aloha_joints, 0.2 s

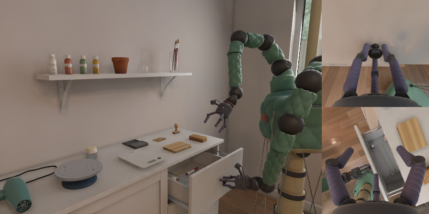R joints -15 33 44 101 18 -35 117, 502 28 401, 58 26 -77, 70 -64 32, 102. L joints 44 96 44 38 95 59 16, 431 50 86, 67 -68 -29, -52 -71 47, 35. Torso joints 414. Camera 787 1218 726, 1 -99 -17, -100 -1 0
[0.776, 1.667, 0.770, 0.667, 1.661, 1.037, 0.278, 0.34, -0.266, 0.581, 0.776, 1.766, 0.315, -0.603, 2.036, 1.00, 0.414]

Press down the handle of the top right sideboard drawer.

[0.951, 1.609, 0.785, 0.724, 1.502, 1.046, 0.262, 0.00, -0.268, 0.581, 0.776, 1.766, 0.319, -0.604, 2.035, 1.00, 0.414]
